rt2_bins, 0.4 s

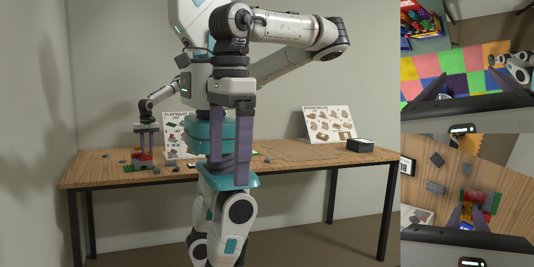R 275 -383 856, 0 0 -100, 99 17 0, 31. L 186 597 1091, 0 0 -100, 0 -100 0, 128. Base. Camera 364 1075 1257, -25 -95 -20, -97 25 1

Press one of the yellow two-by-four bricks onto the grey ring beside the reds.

0 128 129 117 132 129 127 255 128 128 128 128 128 128 0 128 128 128
